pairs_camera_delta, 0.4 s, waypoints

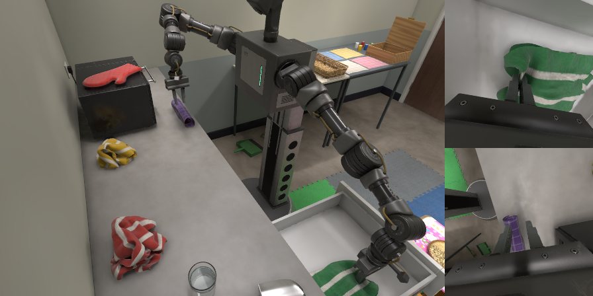R -217 -240 1347, 7 87 49, -90 27 -34, 30. L 494 462 938, -9 80 59, -90 18 -39, 5. Camera 1739, 0 -78 -63

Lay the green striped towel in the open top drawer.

R: position x=+0 y=+0 z=+0 | L: position x=-9 y=-18 z=-22 rotation rx=-1.3 ry=-1.6 rz=+1.9 grip=-5
